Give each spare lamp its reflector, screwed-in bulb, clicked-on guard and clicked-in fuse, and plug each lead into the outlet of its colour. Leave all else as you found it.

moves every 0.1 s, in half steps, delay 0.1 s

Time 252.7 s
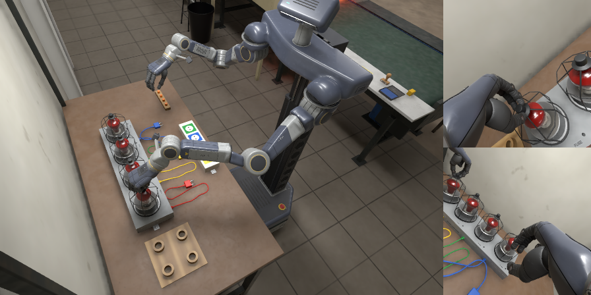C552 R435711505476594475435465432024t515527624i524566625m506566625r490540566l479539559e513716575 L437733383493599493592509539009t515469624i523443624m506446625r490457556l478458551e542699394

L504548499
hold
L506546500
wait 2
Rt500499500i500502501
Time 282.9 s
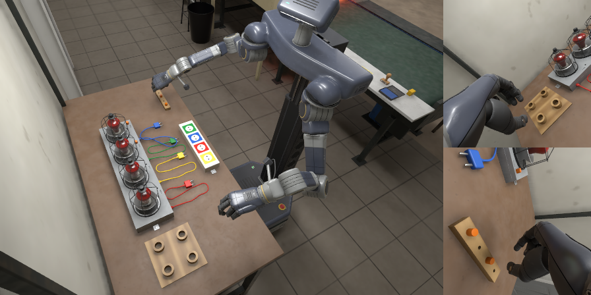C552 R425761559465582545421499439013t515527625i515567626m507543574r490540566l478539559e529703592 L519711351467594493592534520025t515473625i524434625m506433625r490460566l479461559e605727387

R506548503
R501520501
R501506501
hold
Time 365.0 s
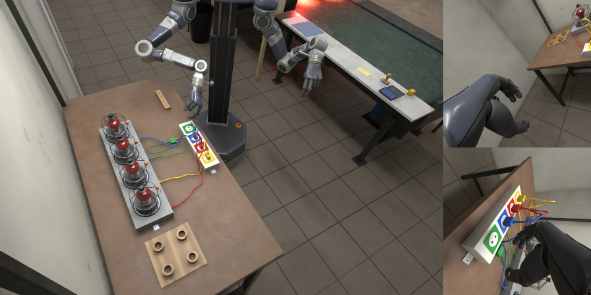C552 R471751505440574470547502411046t515516624i524577625m506578626r490540566l479539560e414704564 L613712509492594467521534592042t515482625i524425625m506425625r490460566l479461560e609730598

R444504481515504466500e446486557
R450506479515504466500
R455510473517502465500
R461514468517502465500
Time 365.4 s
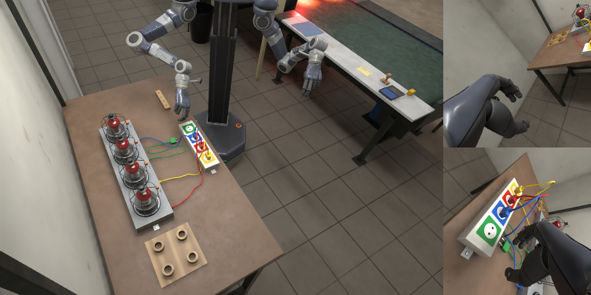C552 R459753501463591483544501410046t515516624i524577625m506578626r490540566l479539560e402700577 L613712509493594467521534592042t515482625i524425625m506425625r490460566l479461560e609730598

R470518462515504466500
R476524460515504466500
R480526456515502466500
R484528451514502465500
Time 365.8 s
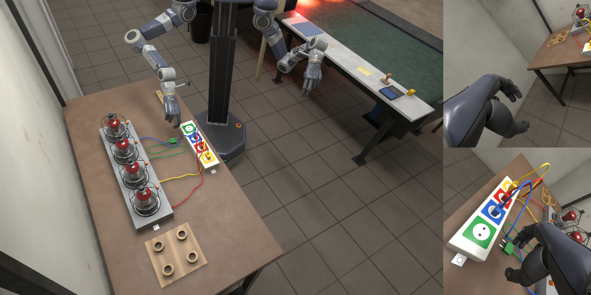C552 R453758492488599496542501409046t515516624i524577625m506578626r490540566l479539560e399699580 L613712509493594467521534592042t515482625i524425625m506425625r490460566l479461560e609730598

R487536452512504466500
R488544456511504471500
R495554469508500482500e535526475
R502558484503500492500e529522481
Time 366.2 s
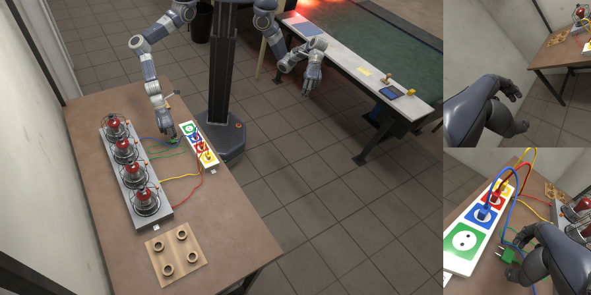C552 R451767482511599505541500409046t515516624i524577625m506578626r490540566l479539560e405704575 L613712509493594467521534592042t515482625i524425625m506425625r490460566l479461560e609730598

R503546497
R500528503
R500516503
R500512503
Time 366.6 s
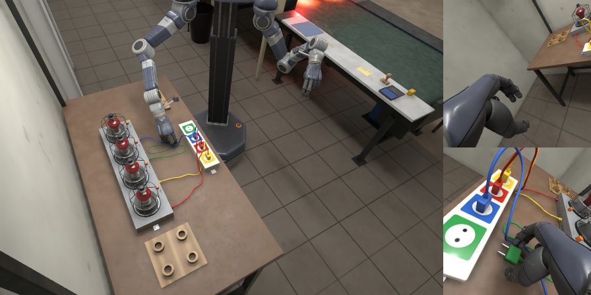C552 R452775481513599506541500409046t515516624i524577625m506578626r490540566l479539560e409708573 L613712509493594467521534592042t515482625i524425625m506425625r490460566l479461560e609730598

R499508501
hold
hold
R501500501t500504500i500496500m500495500
R501500499t500505500i500495500
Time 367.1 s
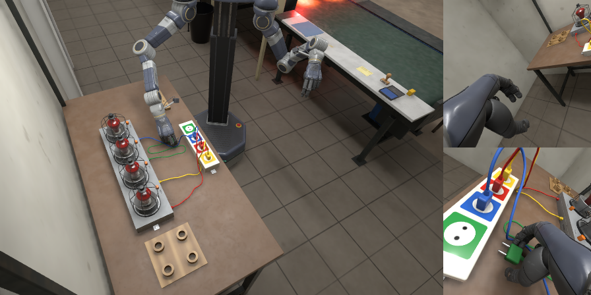C552 R452777481513599505541500409045t515516624i524577625m506577626r490540566l479539560e410709573 L613712509493594467521534592042t515482625i524425625m506425625r490460566l479461560e609730598

R501500499t500505500i500495500m500495500
R501500499t500504500i500495500m500495500
R501500499t500504500i500495500m500495500
Rt500504500i500495500m500495500
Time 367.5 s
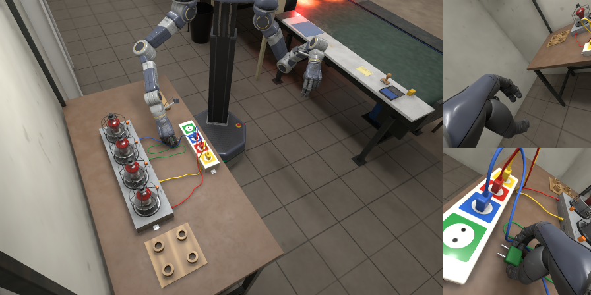C552 R452777480513599505541500409034t515522624i524570625m506571625r490540566l479539560e410709572 L613712509493594467521534592042t515482625i524425625m506425625r490460566l479461560e609730598

Rt501500500i500499500m500499500
Rt501511498i499496499m500495498r500500499l500501499
Rt502522494i499491497m500491496r500500497l501500497
Rt503529490i499486496m499487495l501500497
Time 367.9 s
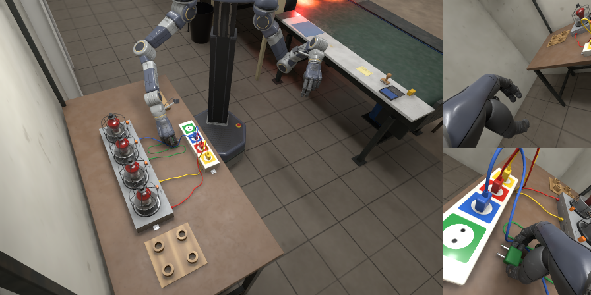C552 R452777480513599506541500409031t515523624i523569625m506569625r490540565l478539559e410708572 L613712509493594467521534592042t515482625i524425625m506425625r490460566l479461560e609730598

R500500500r500500497l501500497
Rt502528491i498485496m499486495r500500497l501500497
Rr500500497
Rr500500497l500500498
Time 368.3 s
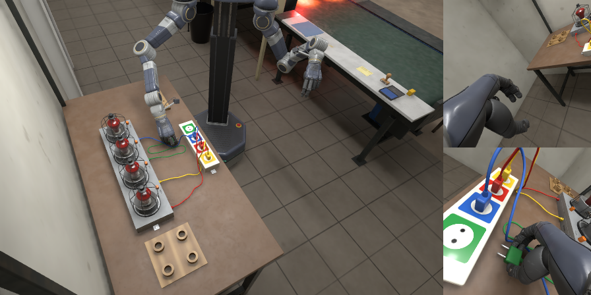C552 R452777480513599506541500409029t515524624i524568625m506568625r490540561l479539555e411709572 L613712509493594467521534592042t515482625i524425625m506425625r490460566l479461560e609730598

hold
Rr500501497l500501498
hold
R500494503
R498486504r499501499l500501499
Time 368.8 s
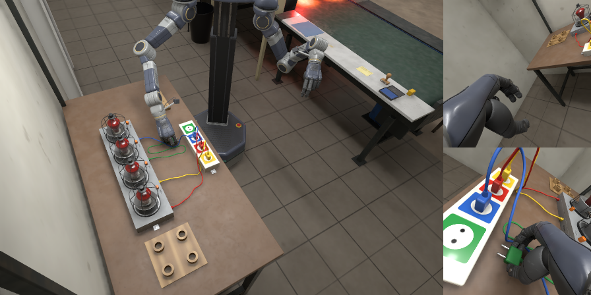C552 R452777480513599506541500409029t515524624i523568625m506568625r491541557l479540552e411709572 L613712509493594467521534592042t515482625i524425625m506425625r490460566l479461560e609730598

R495464513
R498446524
R509442541498500504500r500501499l500501499e464472526
R524450554498500507500e464472529
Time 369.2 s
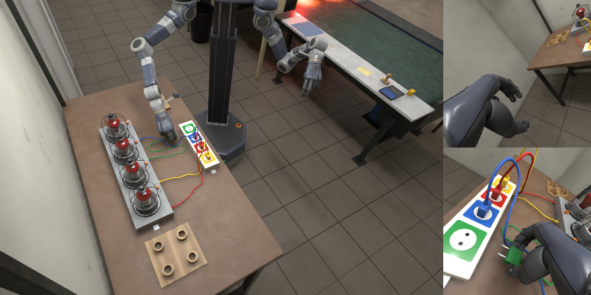C552 R452769483512599505540500409029t515524624i523568625m506568625r490542557l478541552e407706574 L613712509493594467521534592042t515482625i524425625m506425625r490460566l479461560e609730598

R536464562497500508500e471480527
R548478568495498513500
R553482568492498518500
R555484564489498524500
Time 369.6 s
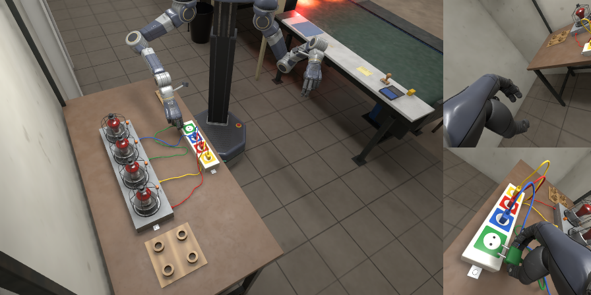C552 R460762497503600502541500409029t515524624i523568625m506568625r490542556l478542551e400702581 L613712509493594467521534592042t515482625i524425625m506425625r490460566l479461560e609730598

R547484549486498529500
R539486535486498532500
R532490525486498532500
R528492521485498534500
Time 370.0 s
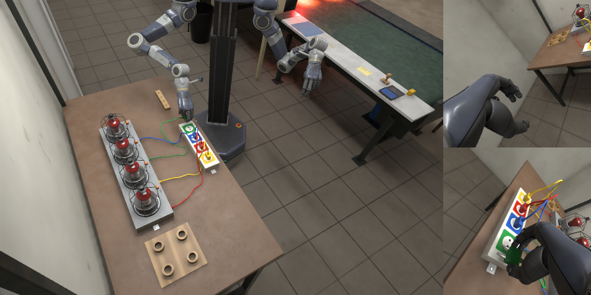C552 R469759506481598492542500409029t515524624i523568625m506568625r490542556l478542551e402704580 L613712509493594467521534592042t515482625i524425625m506425625r490460566l479461560e609730598

R524492519484498532500
R522494515484498532500
R521494513485498534500e538500453
R521496513485496534500e542496452
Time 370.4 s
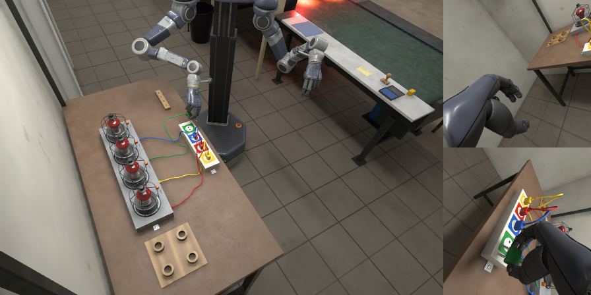C552 R474757509458589480543500410029t515524624i523568625m506568625r490542556l478542551e409706572 L613712509493594467521534592042t515482625i524425625m506425625r490460566l479461560e609730598

R521496508484496532500e545500455
R518498505484498532500e551502458
R516500499484498532500e553502460
R516502496484498532500e553502463
